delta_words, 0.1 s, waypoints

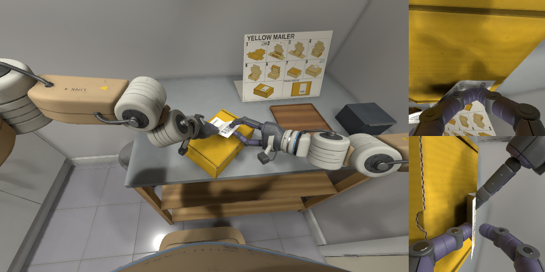R 93 374 322, -76 34 56, -25 -94 23, 5, tips 0 -12 145, 0 10 146. L 21 401 358, 40 67 63, -83 -4 56, 0, tips 0 5 145, 0 -4 145. Base. Head -5 52. Camera 1305, 0 79 62, 100 0 0

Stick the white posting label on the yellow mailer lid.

R right 7 up 2 near 5 open 15t500490501i500506500 L down 4 near 2 tipnear 1t500474485i500537474 B500500500 E505499
